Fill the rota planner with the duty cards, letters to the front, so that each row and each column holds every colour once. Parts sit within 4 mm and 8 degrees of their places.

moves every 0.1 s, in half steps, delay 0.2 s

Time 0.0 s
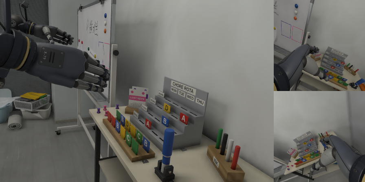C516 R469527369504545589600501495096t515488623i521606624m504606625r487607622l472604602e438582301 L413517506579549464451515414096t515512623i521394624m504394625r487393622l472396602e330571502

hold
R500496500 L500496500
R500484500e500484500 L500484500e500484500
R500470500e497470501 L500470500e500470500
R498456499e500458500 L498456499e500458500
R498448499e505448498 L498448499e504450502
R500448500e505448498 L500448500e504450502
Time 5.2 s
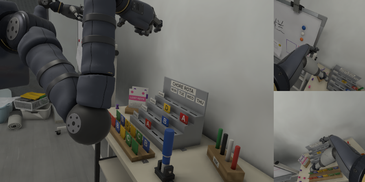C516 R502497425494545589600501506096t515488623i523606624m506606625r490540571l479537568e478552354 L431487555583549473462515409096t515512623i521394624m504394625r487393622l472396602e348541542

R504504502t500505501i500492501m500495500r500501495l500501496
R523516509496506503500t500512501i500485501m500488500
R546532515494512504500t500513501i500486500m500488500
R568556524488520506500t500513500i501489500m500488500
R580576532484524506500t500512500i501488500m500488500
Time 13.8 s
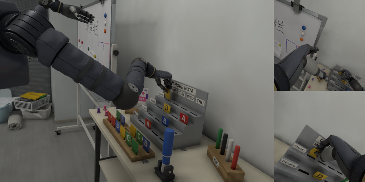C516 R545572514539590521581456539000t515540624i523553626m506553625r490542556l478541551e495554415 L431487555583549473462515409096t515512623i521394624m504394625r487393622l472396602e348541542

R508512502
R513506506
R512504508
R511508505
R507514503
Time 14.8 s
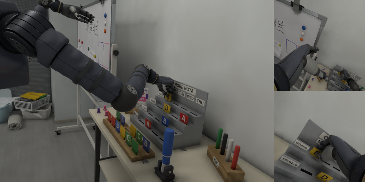C516 R548578515538590522580456540000t515540624i523553626m506553625r490542556l478541551e494556415 L431487555583549473462515409096t515512623i521394624m504394625r487393622l472396602e348541542

hold
R500502500
Rt500507498i499494498m500495498
R498502499t500502499i500498499m500498499
Rt500499500i500501500m500501500
R498502499t500498500i499502500m500502500
R496496498t500496500i500503500m500503500e505494498
R496480498t500495500i500503500m500504500e509488500
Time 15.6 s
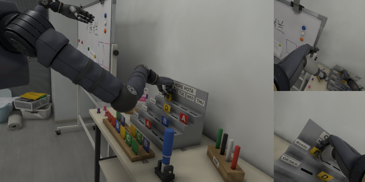C516 R548578515538590522580456540001t515539624i524556626m507556626r490543556l478542551e494556415 L431487555583549473462515409096t515512623i521394624m504394625r487393622l472396602e348541542

R492466498t500493500i500508499m499507499r500498504l500499504
R477472491i499506499r500499504l500499503
R457488484497500501500t500496501i500503500m500503500r500498507l501498506
R433506477496502503500r500499505l501500503
R417516474t500499500i500499500r500500504l500500503
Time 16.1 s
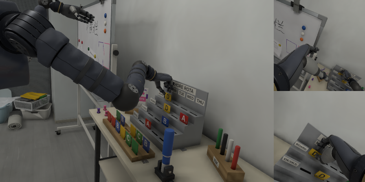C516 R543573513538590522580456540017t515532624i524564625m506564625r490541561l478540555e495555413 L431487555583549473462515409096t515512623i521394624m504394625r487393622l472396602e348541542

R407528471498502504500r500500502l500500502
R404534470496502505500r500500502e484524479
R404540470495502506500
R406544469496502505500r500500501l501500501
R406550470496502505500
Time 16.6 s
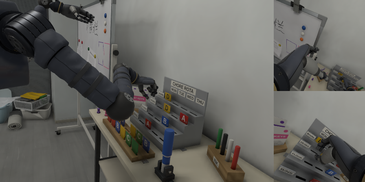C516 R519580505535592519583460540017t515531624i524563625m506563625r490540565l478540558e491562407 L431487555583549473461515409096t515512623i521394624m504394625r487393622l472396602e348541542

R407552471496502505500
R415556473496502505500e469530490
R425560475496502505500e472528489
R444560482e472524489
R463558489498500504500e477520489
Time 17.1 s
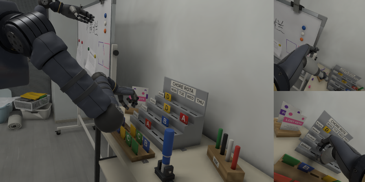C516 R495595497532593515585464540017t515531624i524563625m506563625r490540566l479540559e482571403 L431487555583549473461515409096t515512623i521394624m504394625r487393622l472396602e348541542

R483548494
R495538497
R500520500
hold
hold
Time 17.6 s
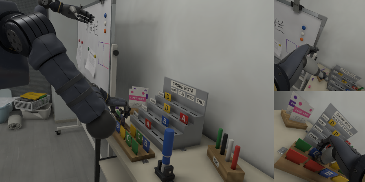C516 R490606496531594514585466540017t515531624i524563625m506563625r490540566l479540559e478574401 L431487555583549473462515409096t515512623i521394624m504394625r487393622l472396602e348541542

hold
R500500500
Rt500504500i500495500m500495500
hold
Rt500504500i500495500m500495500
Rt500504500i500495500m500495500
Ri500495500m500495500
Rt500504500i500494500m500494500
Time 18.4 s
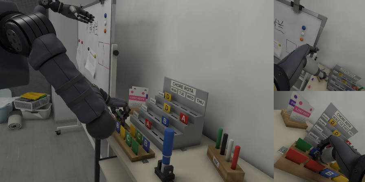C516 R490606496531594514585466540007t515535624i524557625m506558625r490540566l479540559e478574401 L431487555583549473462515409096t515512623i521394624m504394625r487393622l472396602e348541542

Rt500504500m500495500
Rt500500499i499499499m500499499
Rt500505498i499498498m499498498r500500499
Rt501510496i499496498m499496497r500500497l500500497
Rt501512496i499495498m499495497
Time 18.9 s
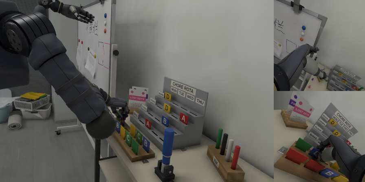C516 R490606496531594514585466540001t515537624i524552625m507553625r490540566l479540559e478574401 L431487555583549473462515409096t515512623i521394624m504394625r487393622l472396602e348541542

Rr500500497
R500490500t501510497r500500497l501501498
R500476500l501501498
R509460500r500500497l500501498
R522448500501500498500
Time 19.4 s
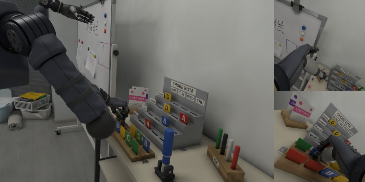C516 R490605496531594514585466540000t515539624i524552625m506552625r490540561l479540555e478574401 L431487555583549473462515409096t515512623i521394624m504394625r487393622l472396602e348541542

R542438500m500496498r500501497l500500498e530474501
R564434500502500496500e539464497
R580434500r500501498l500501498e541460493
R587438499502502496500e537460491
R589440500503502495500e535460492
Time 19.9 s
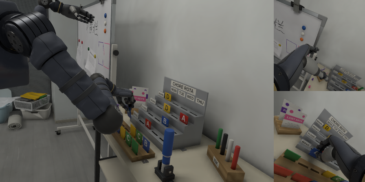C516 R501590496533593515584464540000t515539624i524552625m506552625r490541558l479541553e486567401 L431487555583549473462515409096t515512623i521394624m504394625r487393622l472396602e348541542

R590442501503500495500r500501499l500500499
R592446502503500495500
R594448503503500495500
R594454503503500495500
R594462503504500495500
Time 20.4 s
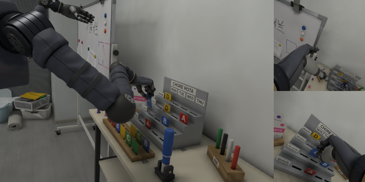C516 R526574496536592517583460538000t515539624i524552625m506552625r490542556l478542551e495557399 L431487555583549473462515409096t515512623i521394624m504394625r487393622l472396602e348541542

R587474504
R575486505502500496500e514480507
R557502505
R538516505
R520516505
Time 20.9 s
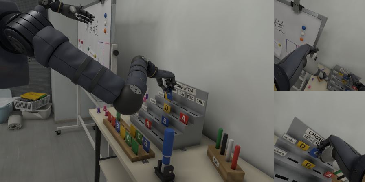C516 R549567498539590518582457538000t515539624i524552625m506552625r490542556l478542551e499551401 L431487555583549473462515409096t515512623i521394624m504394625r487393622l472396602e348541542

R506510501
R500502500
R498500499501502498500
hold
R500500500500500500500
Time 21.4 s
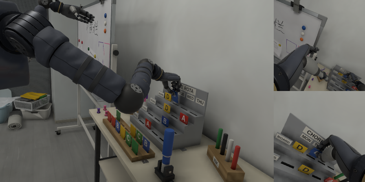C516 R553570498540590519582456537000t515539624i524552625m506552625r490542556l478542551e498552401 L431487555583549473462515409096t515512623i521394624m504394625r487393622l472396602e348541542

R500504500
R502512501498498499500
R502518501
R500518500
R501514503
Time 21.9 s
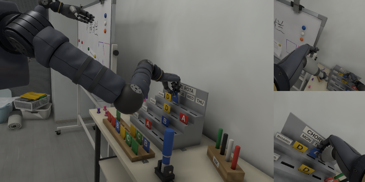C516 R553572498540590518581456538000t515539624i524552625m506552625r490542556l478542551e498552401 L431487555583549473462515409096t515512623i521394624m504394625r487393622l472396602e348541542

R509510504
R513506506
R511506505
R507510503
R505516503
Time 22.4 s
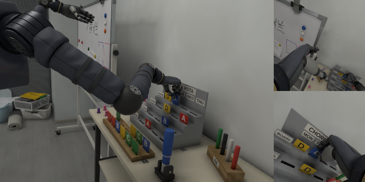C516 R555575499540590518581456538000t515539624i524552625m506552625r490542556l478542551e497553403 L431487555583549473462515409096t515512623i521394624m504394625r487393622l472396602e348541542

R502518501
R500514500
hold
R500504500
hold
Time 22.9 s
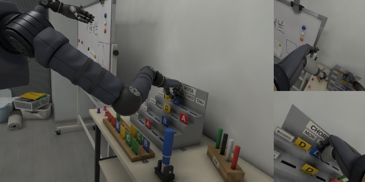C516 R556578500540590518581456538000t515539624i524553625m506553625r490542556l478542551e496554403 L431487555583549473462515409096t515512623i521394624m504394625r487393622l472396602e348541542

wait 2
R498500499t500505498i499497499m500498499
R496500498t500499500i500499500m500499500
Rt500498500i500501500m500501500
R496496498t500497500i500502499m500502499
R495482497t500496500i500504499m500503499
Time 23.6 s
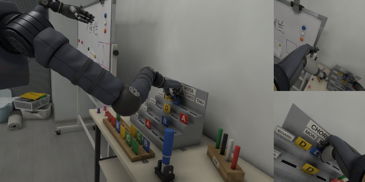C516 R555579500540590518581456538000t515538624i524554626m506554626r490542556l478542551e496554403 L431487555583549473462515409096t515512623i521394624m504394625r487393622l472396602e348541542

R492466498500498500500t500494500i501508500m500508499r500499502l500499501
R473470496499490502500t500495501i500508500m500508500r500497503l501497503
R455486492497480505500i499505500r500499506l500499504e509482462
R444502491493458510500i499501500m500501500r500500504l501499503e514468442
R444508491489440513500t500499500m500499500r500499503l500501504
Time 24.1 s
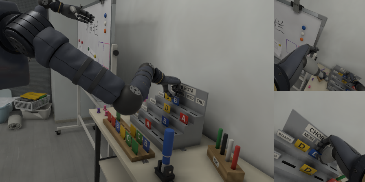C516 R551574499538590519580457542016t515532624i524563625m506563625r490540559l478539553e498552399 L431487555583549473462515409096t515512623i521394624m504394625r487393622l472396602e348541542

R444512491487430514500r500500502
R446514492487426514500r500500502l500500503
R450514494486424511500r500500502
R452512495485426508500r500500502
R452514495486426507500l501500501
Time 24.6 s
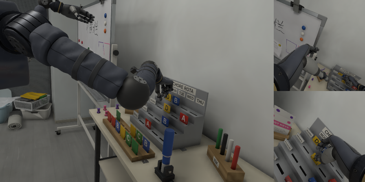C516 R535577497515596524546472584017t515530624i524563625m506563625r490540564l478540558e502539386 L431487555583549473461515409096t515512623i521394624m504394625r487393622l472396602e348541542

R451514496487426505500r500500501
R448516497488426501500l500499501
R445516498489424499500
R446518497490424497500
R448518497490426497500
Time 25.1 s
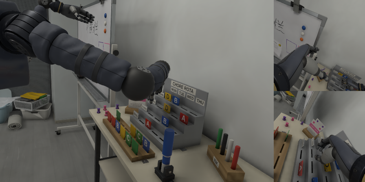C516 R521581495498599515483485597017t515530624i524563625m506563625r491540566l479539560e504538391 L431487555583549473462515409096t515512623i521394624m504394625r487393622l472396602e348541542

R448520497491426496500
R446520497492426494500
R447522495495426493500
R447520495496426494500
R447522495495428496500
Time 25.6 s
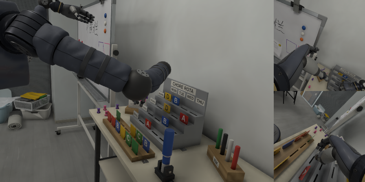C516 R507586494496600505424494565017t515530624i524563625m506563625r491540566l478539560e503542407 L431487555583549473462515409096t515512623i521394624m504394625r487393622l472396602e348541542

R447522495495428496500e491500556
R447524495498426495500
R447524495500426496500
R445528494499428497500
R444532493499434497500
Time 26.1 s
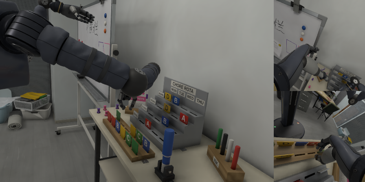C516 R493593492499600500400499502017t515530624i524563625m506563625r491540566l478539560e500543421 L431487555583549473462515409096t515512623i521394624m504394625r487393622l472396602e348541542

R448540493500452500500
R458544495500470500500
R478540496
R492532498
R500520500500500500500
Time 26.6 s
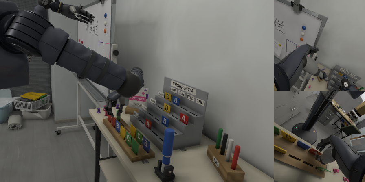C516 R480603491500600500409500458017t515530624i524563625m506563625r491540566l478539560e496548428 L431487555583549473462515409096t515512623i521394624m504394625r487393622l472396602e348541542

hold
R500500500
hold
Rt500504500i500497500m500497500
Rt500505500i500496500m500496500
Ri500496500m500496500
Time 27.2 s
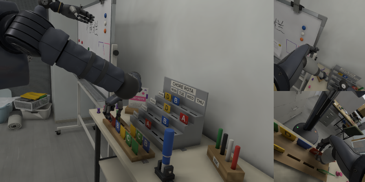C516 R480606491500600500409500458017t515530624i524563625m506563625r491540566l478539560e495549428 L431487555583549473462515409096t515512623i521394624m504394625r487393622l472396602e348541542

Rt500504500i500496500m500496500
Rt500504500i500496500m500496500
Rt500504500i500495500m500495500
Rt500504500i500495500m500495500
Rt500504500i500495500m500495500
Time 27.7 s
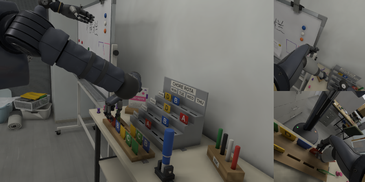C516 R480606491500600500409500458004t515538624i524556625m506556625r491540566l478539560e495549428 L431487555583549473462515409096t515512623i521394624m504394625r487393622l472396602e348541542

Rt500502499i500499499m500500499
Rt501507497i499498498m500499498r500501499l501501499
Rt501512495i499497498m500496497r500500497l501500497
Rt501512496i499495499l501500497
R500498500t501510497m499495498r500500497l501500497
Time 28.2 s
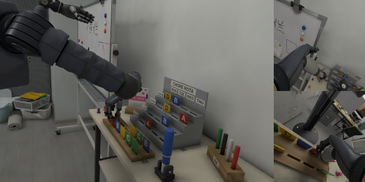C516 R480606491500600500409500458000t515540624i524554625m506554625r491540565l479539559e495549428 L431487555583549473462515409096t515512623i521394624m504394625r487393622l472396602e348541542

R500484500i498494498r500500497l501500497
R500466500500502500500
R503442499500508500500t501510496r499500497l500500498e516476490
R508424497500516500500e521470484
R516414494499536502500i499495498r500501497l500500498e524472467
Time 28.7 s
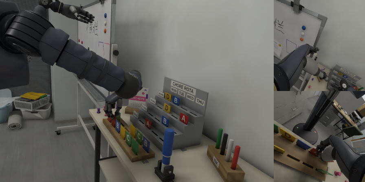C516 R480601491500600500409500459000t515540624i523553625m506554625r491540560l480539555e497546427 L431487555583549473462515409096t515512623i521394624m504394625r487393622l472396602e348541542

R525414494499556502500e526474450
R533420491501568503500e527474440
R538428489501572503500r499501499l500501499e524474432
R543434489500574504500
R547438489501574507500
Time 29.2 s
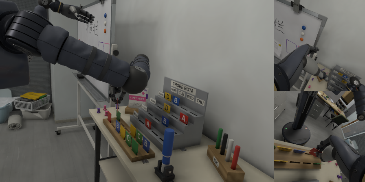C516 R486579489499600500400499502000t515540624i523553625m506554625r491540557l479539552e503539414 L431487555583549473461515409096t515512623i521394624m504394625r487393622l472396602e348541542

R553444487502574505500r500502499l500501499
R557446487504574506500
R560450486505574507500
R562454485506574505500
R567460485506574505500e498462426
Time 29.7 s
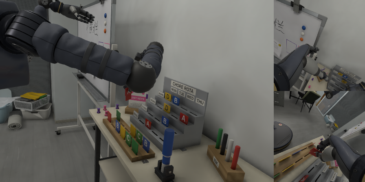C516 R500563486495600504424494565000t515540624i523553625m506554625r490543556l478541551e506532394 L431487555583549473461515409096t515512623i521394624m504394625r487393622l472396602e348541542

R569464486509574504500
R571470485512574503500
R571474485513574502500
R573482486513574502500
R572488488513574500500
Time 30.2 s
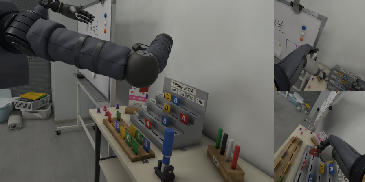C516 R518554483497599515483485597000t515540624i523553625m506554625r490543556l478541551e504523376 L431487555583549473461515409096t515512623i521394624m504394625r487393622l472396602e348541542

R574496489515574496500
R573504491516574494500
R571516494515574492500
R570526498514574489500
R567540503513574486500
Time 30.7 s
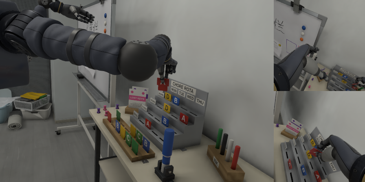C516 R539552480514596525547471583000t515540624i523553625m506554625r490543556l478541551e502520370 L431487555583549473462515409096t515512623i521394624m504394625r487393622l472396602e348541542

R564550506511570485500
R553558510508554488500
R540558510504536491500
R528552507503520495500
R518538504
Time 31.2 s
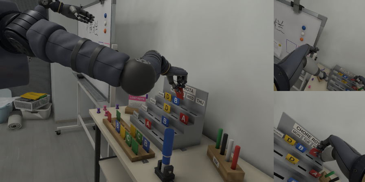C516 R556563481537591520580458542000t515540624i523553625m506554625r490543556l478541551e503534382 L431487555583549473462515409096t515512623i521394624m504394625r487393622l472396602e348541542

R508520502
hold
hold
hold
R497508501
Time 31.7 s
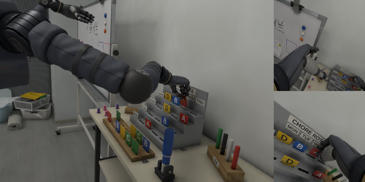C516 R559570482540590519582456537000t515540624i523553625m506554625r490543556l478541551e503537384 L431487555583549473462515409096t515512623i521394624m504394625r487393622l472396602e348541542

R497518501e500500500
R498522499502502501500
R502516501
R509512504
R516506508
R518504509
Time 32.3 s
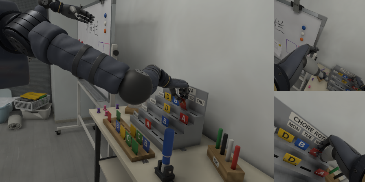C516 R559574483539590519582456536000t515540624i523553625m506554625r490543556l478541551e502539385 L431487555583549473462515409096t515512623i521394624m504394625r487393622l472396602e348541542

R514508507
R509512504
R504516502
R500514500t501509497m500494497l500501500
R498510499
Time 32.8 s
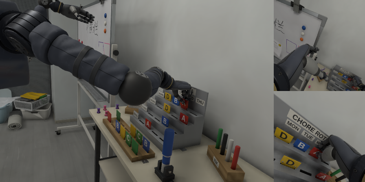C516 R563577484539590519582456536000t515541624i523554625m506554625r490543556l478541551e502540388 L431487555583549473462515409096t515512623i521394624m504394625r487393622l472396602e348541542

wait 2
R500500500
hold
Rt500506498i499496498m500495498
Rt500502499i500499499m500498499
R498500499t500499500i500501500m500501500
R496500498t500498500i500502500m500502500
R496496498t500497500i500503500m500503500
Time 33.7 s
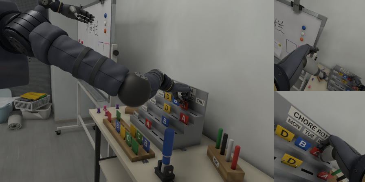C516 R563578484539590519582456536000t514540624i524555625m506555625r490543556l478542551e502541387 L431487555583549473462515409096t515512623i521394624m504394625r487393622l472396602e348541542

R496482498t500495500i500504500m500504499
R494468495500498500500t500493501i500507500m500507500r500500503l501498502
R482472482499488502500m500505500r500499504l500499503
R469488467496478505500i500503500r500498507l501498505
R461502457493458510500t501498500r500499504
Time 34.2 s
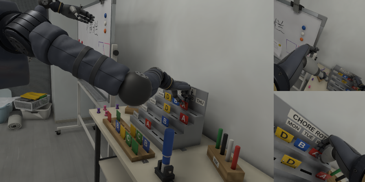C516 R561574483539590520582456537013t514534624i524562625m506562625r490543558l478541552e502538384 L431487555583549473462515409096t515512623i521394624m504394625r487393622l472396602e348541542

R457508455489440515500r500501503l500500502
R464508463489440513500r500500502l500500502
R474506472491450509500
R479508479492456507500r500500502l500500502
R481508480492458507500r500499502
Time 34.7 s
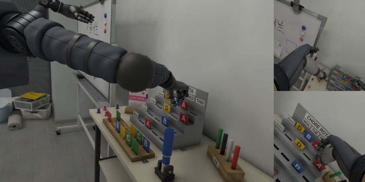C516 R551575473521594525561467572017t515531624i524563625m506563625r490541564l478540557e501522368 L431487555583549473461515409096t515512623i521394624m504394625r487393622l472396602e348541542

R482508478493458505500
R479508479492458503500l501500501
R478508481492456503500
R474512476489448504500l501499501
R468512474488440503500
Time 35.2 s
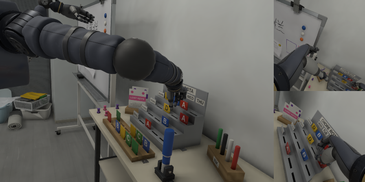C516 R545578468508597523531476592017t515531624i524563625m506563625r490540566l479540559e500518365 L431487555583549473462515409096t515512623i521394624m504394625r487393622l472396602e348541542

R463514471488432501500
R462516468489428499500
R460518468490426497500
R461520466489426495500
R461520466489426495500e510518531
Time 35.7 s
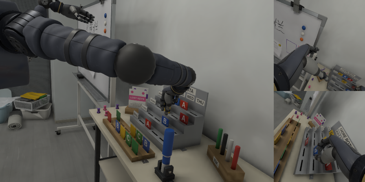C516 R536582459496599513474486596017t515531624i524563625m506563625r490540566l479539560e502523369 L431487555583549473462515409096t515512623i521394624m504394625r487393622l472396602e348541542

R461520466492426494500
R461520466494426495500
R459524465494424495500
R459524465495424493500
R462524464496426494500
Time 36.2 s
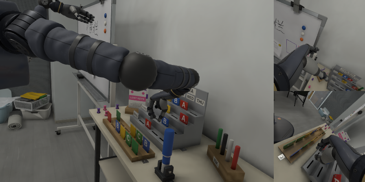C516 R525587450495600504419494558017t515531624i524563625m506563625r490540566l479539560e503527376 L431487555583549473462515409096t515512623i521394624m504394625r487393622l472396602e348541542

R462524464498426495500
R461524466498426495500
R459528465497428496500
R456532461498430499500e500500500
R460538463500444500500
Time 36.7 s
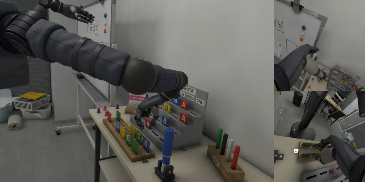C516 R515593440500600500400500493017t515531624i524563625m506563625r490540566l479539560e504530379 L431487555583549473462515409096t515512623i521394624m504394625r487393622l472396602e348541542

R466542468500464500500
R479542479500482500500
R493536492
R498524499
hold
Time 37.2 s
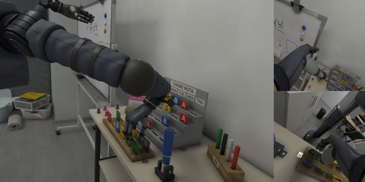C516 R507604433500600500410500457017t515531624i524563625m506563625r490540566l479539560e503531378 L431487555583549473462515409096t515512623i521394624m504394625r487393622l472396602e348541542

hold
hold
R500500500t500504500i500495500m500495500
hold
Rt500504500i500495500m500495500
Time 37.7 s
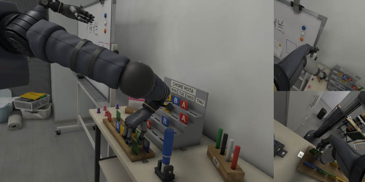C516 R507606433500600500409500458017t515531624i524563625m506563625r490540566l479539560e503532378 L431487555583549473462515409096t515512623i521394624m504394625r487393622l472396602e348541542

Rt500504500i500495500m500495500
Rt500504500i500495500m500495500
Rt500504500i500494500m500494500
Rt500504500i500495500m500495500
Rt500501499i500498499m500499499
